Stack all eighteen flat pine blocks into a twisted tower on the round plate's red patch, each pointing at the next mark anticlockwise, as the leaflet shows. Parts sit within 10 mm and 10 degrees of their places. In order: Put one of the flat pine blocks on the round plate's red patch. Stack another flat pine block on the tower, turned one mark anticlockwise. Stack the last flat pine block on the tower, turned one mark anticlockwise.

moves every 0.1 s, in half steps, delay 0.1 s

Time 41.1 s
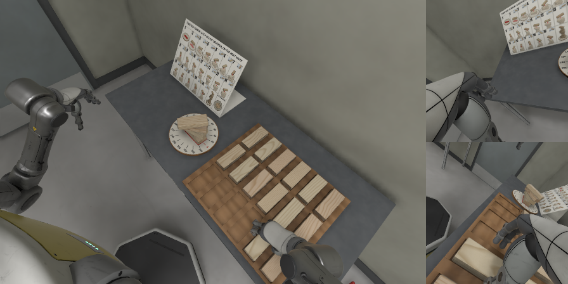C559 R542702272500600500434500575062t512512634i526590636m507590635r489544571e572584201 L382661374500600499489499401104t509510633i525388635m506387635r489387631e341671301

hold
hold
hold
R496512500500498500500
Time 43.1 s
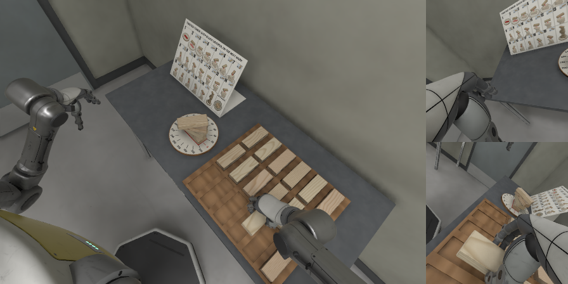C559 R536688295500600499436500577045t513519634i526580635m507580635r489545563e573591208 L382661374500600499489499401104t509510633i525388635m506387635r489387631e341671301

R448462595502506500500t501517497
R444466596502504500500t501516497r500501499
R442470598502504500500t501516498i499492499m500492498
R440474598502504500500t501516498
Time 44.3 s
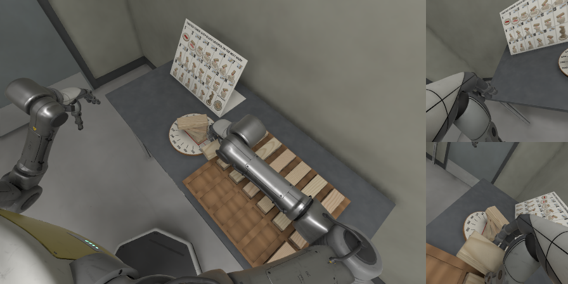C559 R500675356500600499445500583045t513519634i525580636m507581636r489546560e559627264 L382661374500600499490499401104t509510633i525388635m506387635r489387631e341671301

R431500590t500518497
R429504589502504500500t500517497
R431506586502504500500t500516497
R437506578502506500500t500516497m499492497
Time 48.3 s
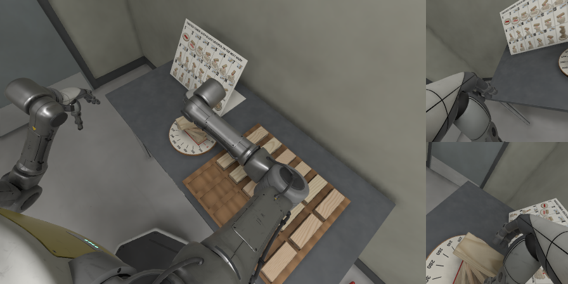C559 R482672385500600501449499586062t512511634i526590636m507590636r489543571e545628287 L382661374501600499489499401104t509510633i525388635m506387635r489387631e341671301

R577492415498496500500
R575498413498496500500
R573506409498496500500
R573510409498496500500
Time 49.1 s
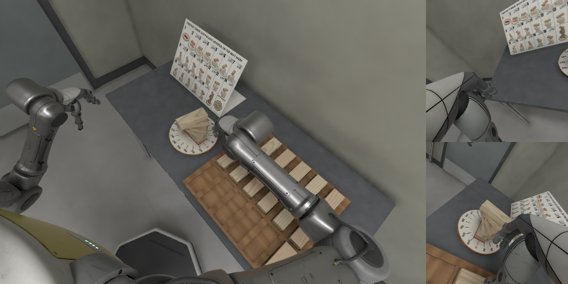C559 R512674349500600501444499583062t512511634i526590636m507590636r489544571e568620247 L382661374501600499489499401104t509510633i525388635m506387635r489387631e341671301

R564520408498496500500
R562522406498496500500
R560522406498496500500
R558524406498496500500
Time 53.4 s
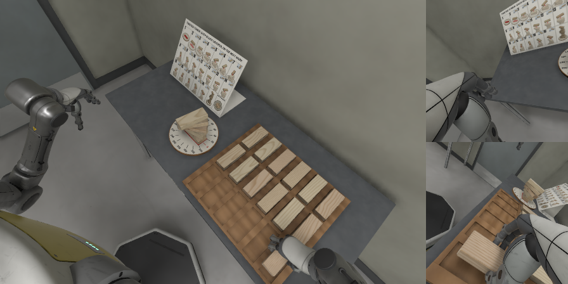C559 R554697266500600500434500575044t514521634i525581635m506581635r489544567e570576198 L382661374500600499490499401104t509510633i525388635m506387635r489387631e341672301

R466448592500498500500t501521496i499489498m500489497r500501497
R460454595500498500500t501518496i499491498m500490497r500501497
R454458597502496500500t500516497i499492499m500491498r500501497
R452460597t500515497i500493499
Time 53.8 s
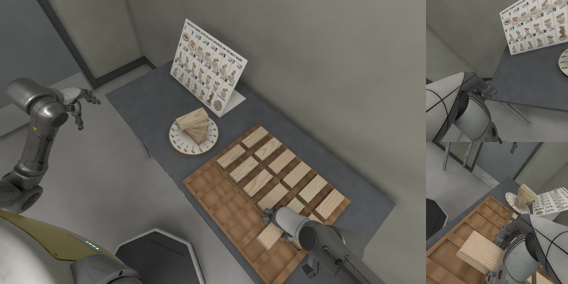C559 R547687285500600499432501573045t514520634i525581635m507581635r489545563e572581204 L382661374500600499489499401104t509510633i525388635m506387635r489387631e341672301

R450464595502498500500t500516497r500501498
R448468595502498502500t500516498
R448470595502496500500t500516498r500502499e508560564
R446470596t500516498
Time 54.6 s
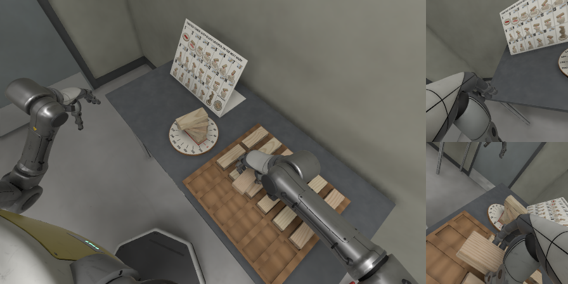C559 R526675326500600500429500570045t513519634i526581635m507581636r489547560e574605233 L382661374500600499489499401104t509510633i525388635m506387635r489387631e341672301

R438480592500498500500t500516498i499493499
R436482592502496500500t500517497i499492499m500491498
R434484592502496500500t500517497
R433486588t500516497i499493499
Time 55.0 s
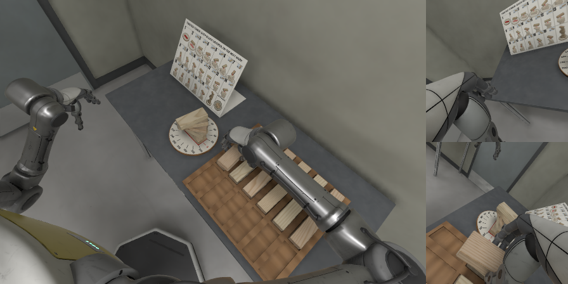C559 R514672346500600499427500568045t513519634i526581636m507581636r489547560e568614254 L382661374500600499490499401104t509510633i525388635m506387635r489387631e341672301

R431486586502498500500t500515497
R429490587502496500500t500514498m499492498
R427494585502496500500t500514498i499494499
R425496583t500514498
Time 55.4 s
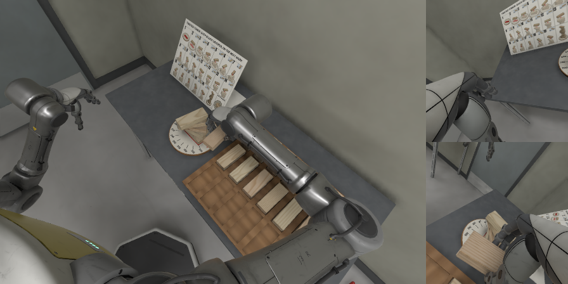C559 R500670365499600499425500566045t513519634i526581636m507581636r489547560e559618275 L382661374500600499490499401104t509510633i525388635m506387635r489387631e341672301

R423498579502498500500t500515497
R421500575502496500500t500515497
R426504567t500516497i500493499
R435508554504498500500t500516497
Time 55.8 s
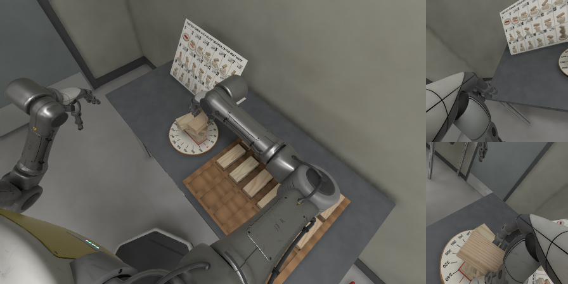C559 R483670382499600498424501565045t513519634i525581636m506581636r489547560e545620293 L382661374500600499490499401104t509510633i525388635m506387635r489387631e341672301

R452506537t500517497m500491497
R469504522t500517497e470498530
R487502509502500500500t500516497
Rt500517497
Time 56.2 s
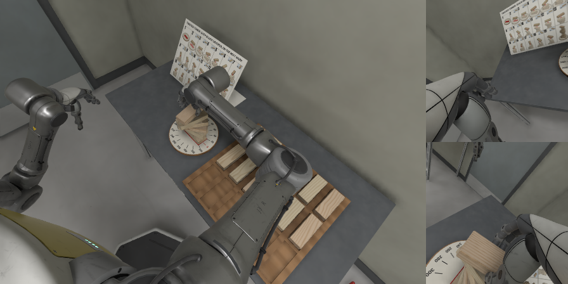C559 R474672390500600499423500564045t513519634i526581636m507581635r489547560e538620299 L382661374500600499489499401104t509510633i525388635m506387635r489387631e341671301

Rt500517497
Rt500517497i499492499
Rt499517497
Rt499517497
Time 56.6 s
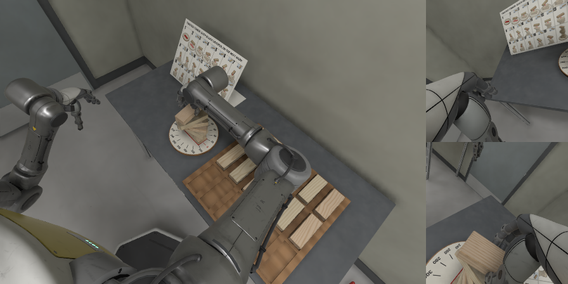C559 R474672390500600500423500564045t513519634i526581636m507581635r489547560e538620299 L382661374501600499489499401104t509510633i525388635m506387635r489387631e341672301

Rt499517497
R502498496t499516497
Rt499516497
Rt499516497i499493499m500492498
Rt499516497
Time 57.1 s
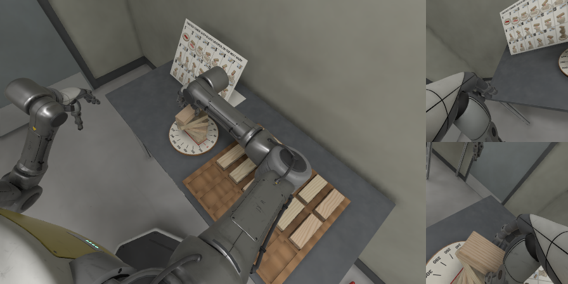C559 R474672390500600500423500564045t513519634i526580636m507580635r489547560e538620299 L382661374501600499489499401104t509510633i525388635m506387635r489387631e341672301

Rt499517497
R502504498t499517497
R502516498t499517497
R500524498t499516497
R500524498t499516497
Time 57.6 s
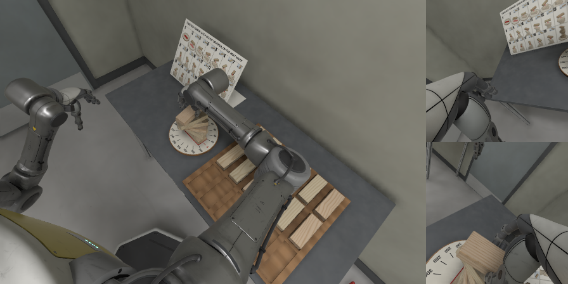C559 R474675390500600500423500564045t513519634i526580636m507581635r489547560e538622299 L382661374501600499489499401104t509510633i525388635m506387635r489387631e341672301

R500520496t499508499i500496499m500496499
R500512496t500501500i500500501m500499500
R500506498t500499500i500501500m500501500
R500500498
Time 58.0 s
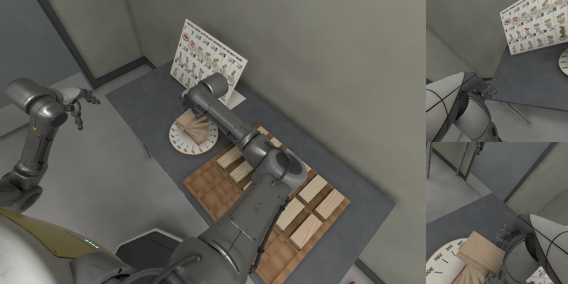C559 R474678390500600500423500564048t513517634i526581636m507581636r489547560e537623298 L382661374501600499489499401104t509510633i525388635m506387635r489387631e341672301

Rt500499500i500501500m500501500
Ri500502500m500501500
Rt499496500i500505500m500505500
Rt499494500i500508500m500508500r500498505
hold
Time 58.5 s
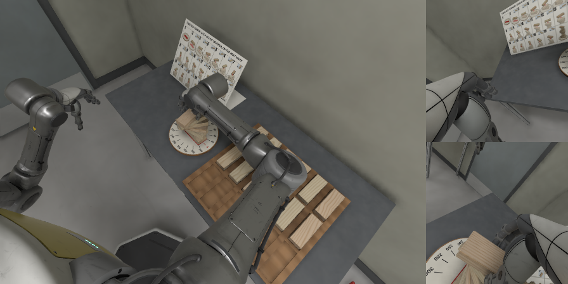C559 R474678390500600500423500564054t513515634i526585636m507585636r489547560e537623298 L382661374501600499489499401104t509510633i525388635m506387635r489387631e341672301

Rt500498500r500499506
R502488498r500499506
R502470498r500499505
R515454487500502500500r500499504
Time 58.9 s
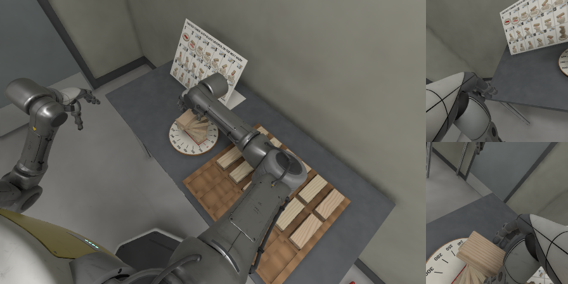C559 R474677390500600500423500564063t512511634i526590636m507590636r489545568e537622298 L382661374501600499489499401104t509510633i525388635m506387635r489387631e341672301

R540446467500504500500r500499502
R565448450500506500500
R576456441500506500500
R580476439498506500500
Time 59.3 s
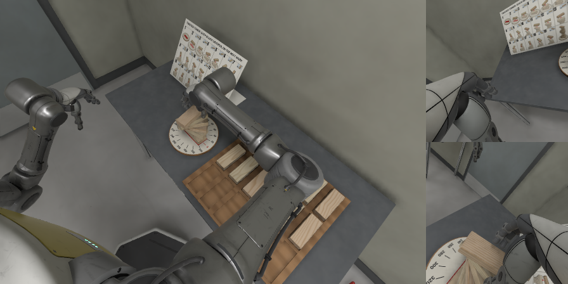C559 R484667383500600501425500566063t512511634i526590636m507590636r489543571e549618289 L382661374501600499489499401104t509510633i525388635m506387635r489387631e341672301

R582498439498506500500
R578522441498506500500
R571546446498506500500
R561566452498506500500
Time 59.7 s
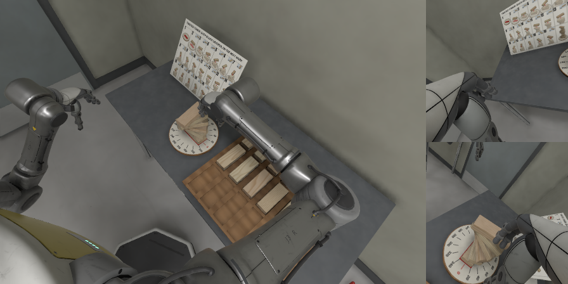C559 R500668371500600501428500570063t512511634i526590636m507590636r489543571e559618274 L382661374501600499489499401104t509510633i525388635m506387635r489387631e341672301

R552578459498506500500
R546584465500506500500
R540588467500506500500
R536586470500508500500
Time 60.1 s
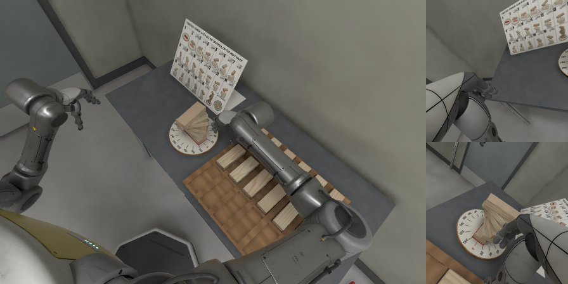C559 R511685363500600500431500573063t512511634i526590636m507590636r489543571e561625264 L382661374501600499489499401104t509510633i525388635m506387635r489387631e341672301

R530576474e496524474
R525560478500504500500
R517542485
R507524492500502498500
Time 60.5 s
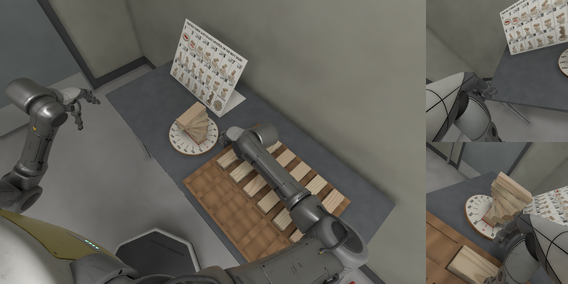C559 R517700358499600500434500575063t512511634i526590636m507590636r489543571e560629259 L382661374500600499489499401104t509510633i525388635m506387635r489387631e341671301

R502508496
R500500498
hold
hold
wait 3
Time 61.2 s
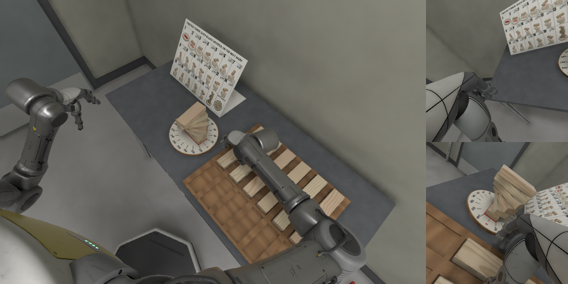C559 R518702357500600500435500576063t512511634i526590636m507590636r489543571e560630259 L382661374500600499489499401104t509510633i525388635m506387635r489387631e341671301

R496498500
hold
R498498498
hold
R500500498
R500512498
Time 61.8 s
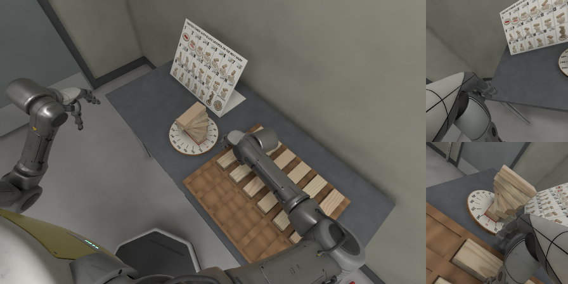C559 R517702357500600500435500576063t512511634i526590636m507590636r489543571e560630259 L382661374500600499489499401104t509510633i525388635m506387635r489387631e341671301

R498528498t500502500m500498500
R498536498t501505500i500496500m500494500
R498534500t501508500i500493500m500491500
R500526498t502509500i500490500m500495500
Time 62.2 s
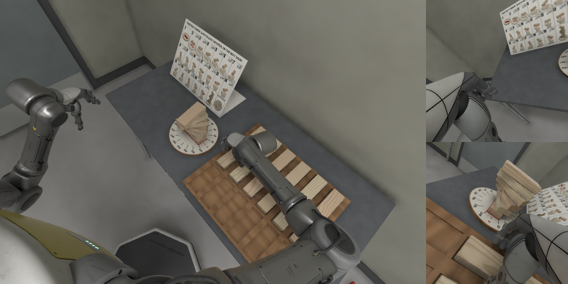C559 R517708357500600499435500576056t513515634i526588636m507586636r489543571e558633259 L382661374500600499489499401104t509510633i525388635m506387635r489387631e341671301

R500516498t501504500i500495500m500494500
R498506498t500499500m500499500
R498498498t500510498i499493498m500493498r500500499
R500480498t502523495i499488497m499489496r500500497
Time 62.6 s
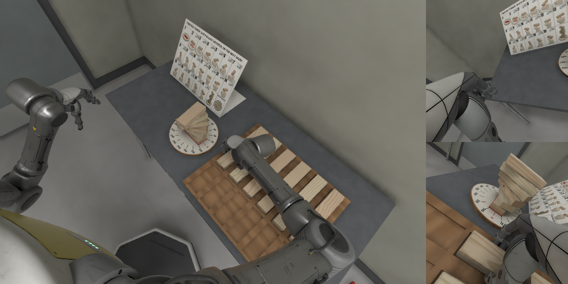C559 R517711358500600500435500576048t513518634i526582636m507582636r489543571e557634259 L382661374500600499489499401104t509510633i525388635m506387635r489387631e341671301

R500456500t503530492i498485496m499486495
R494426506502494500500t502528493i499487497m499487496r500500497
R489402513500486500500t502528493i499486497m500486496r500500497
R481392519500482500500t502526494i499486498m500487497r500500497
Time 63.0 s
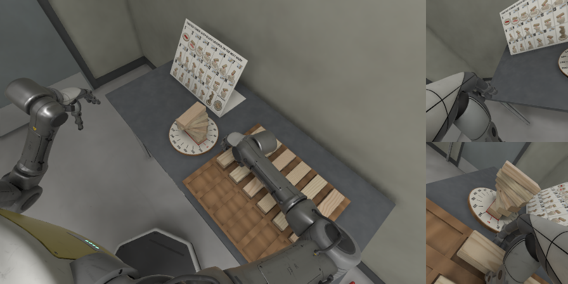C559 R517700358500600500433500574044t514520634i526581635m507581635r489543568e560627260 L382661374500600499489499401104t509510633i525388635m506387635r489387631e341671301

R471394522500480502500t502524494i498487498m500488497r500500497
R461398524498480502500t501522495i498489498m499489497r500501497
R452402529498478500500t501520496i499490498m499490497r500501497
R442410536500478500500t501518497i499491499m499491498r500501497
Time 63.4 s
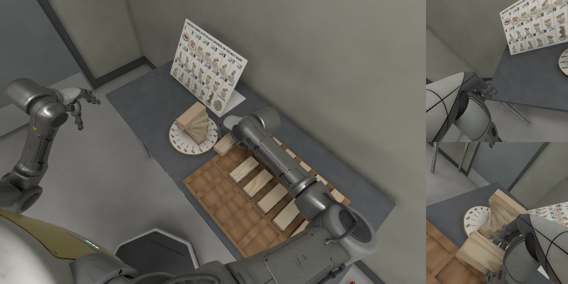C559 R511679363500600500423500564045t514520634i525581635m507581635r489544564e562618269 L382661374500600499489499401104t509510633i525388635m506387635r489387631e341671301

R434420542500478500500t501517497r500501498
R427436549500480500500t501516497m500492498
R419452553498480500500t500516497i499492498r500502499
R413472557498480500500t500515497e438486592
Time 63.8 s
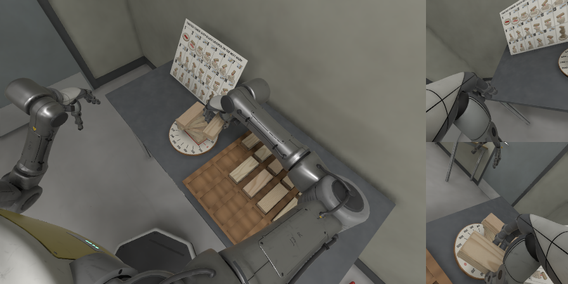C559 R497665373500600500414500551045t513520634i525581636m507581635r489545561e555613285 L382661374500600499489499401104t509510633i525388635m506387635r489387631e341671301

R414488559500480500500t500515497e431490586
R421502557502482502500t500517497
R435510548502484502500t501520496i499491499m500491498
R454514533502488500500t501522496i499490499m500490498
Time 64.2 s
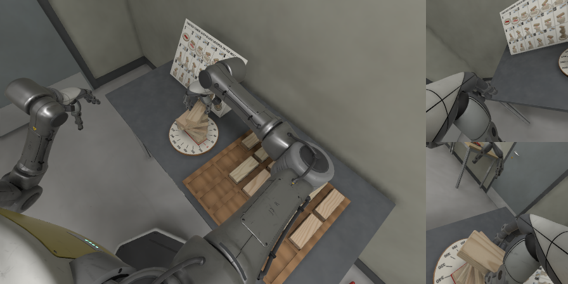C559 R480664386499600499408500538045t513519634i525581635m507581635r489547560e540612301 L382661375500600499489499401104t509510633i525388635m506387635r489387631e341671301

R469510520t501522495m499490497
R487504509502498500500t500521496
Rt500519496
Rt500518496i499490498m500491497
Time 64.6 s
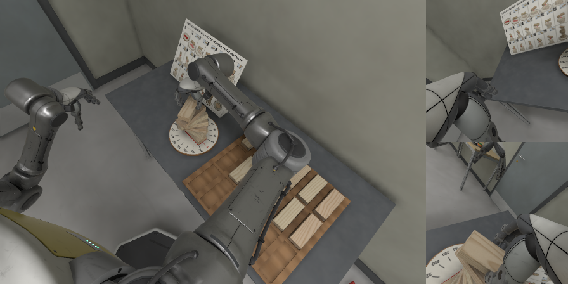C559 R475666390500600499406500534045t514520634i525581636m507581635r489547560e536612305 L382661374501600499489499401104t509510633i525388635m506387635r489387631e341671301

Rt500517497m500491498
Rt500517497i500491499
Rt500519497
Rt500519497
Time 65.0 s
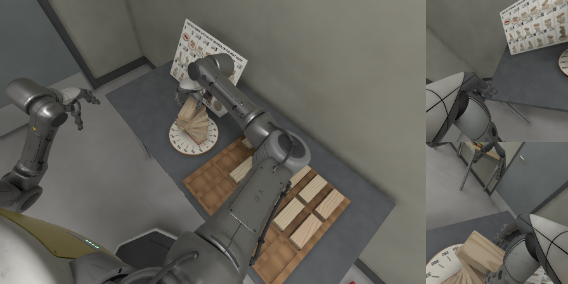C559 R475666390500600500406500534045t513519634i526580636m507581635r489547560e536612305 L382661374501600499489499401104t509510633i525388635m506387635r489387631e341671301

Rt500517497i499492498
R502498496t499516497m500492498
Rt499515498i499493499m500493498
Rt499515497i499493499
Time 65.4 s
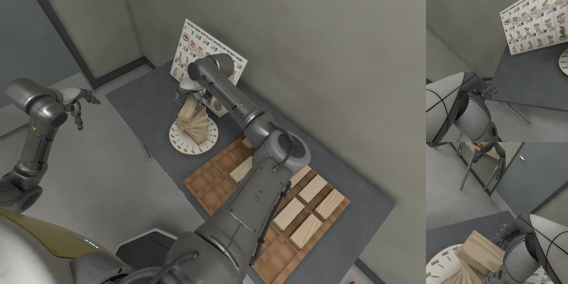C559 R475666390500600500406500534045t513519634i526581635m507581636r489547560e536612305 L382661374501600499489499401104t509510633i525388635m506387635r489387631e341671301

Rt500516497m499492498
R500504498t500517497
R498516498t499517497i499492499
R498526496t499517497
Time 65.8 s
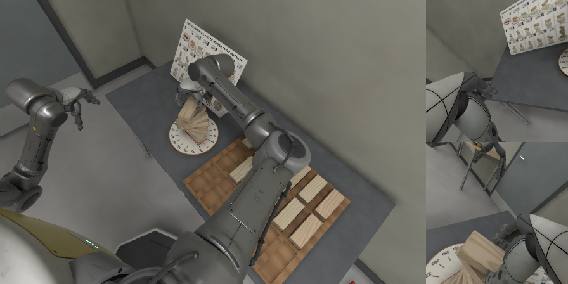C559 R475667390500600500406500534045t513519634i526581636m507581636r489547560e536613305 L382661374501600499489499401104t509510633i525388635m506387635r489387631e341671301

R500524496t499517497
R502518496t500508499i500496499m500496499
R502512498t500499500i500500499m500499500
Ri500501500m500501500
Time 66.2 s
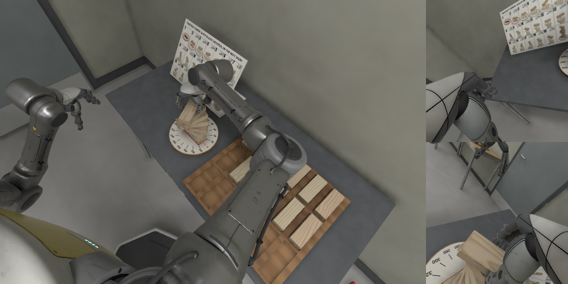C559 R474672390500600500406500534046t513519634i526581636m507581636r489547560e535616304 L382661374501600499489499401104t509510633i525388635m506387635r489387631e341671301

R500500498
Rt500500499i500501501m500501500
Rt500499500i500501500m500501500
Rt499496500i500505500m500505500
Rt499493500i500508499m500508499r500498505
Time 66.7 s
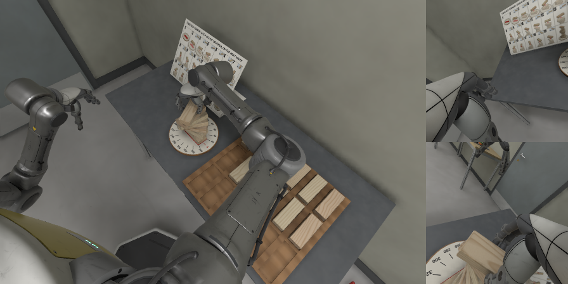C559 R474672390500600500406500534052t513516634i526584636m507584636r489547560e535616304 L382661374501600499489499401104t509510633i525388635m506387635r489387631e341671301

Rt499495500i500506500m500506500r500497507
Rt500498500i500503500m500503500r500497507
R502486496r500499506
R502468496
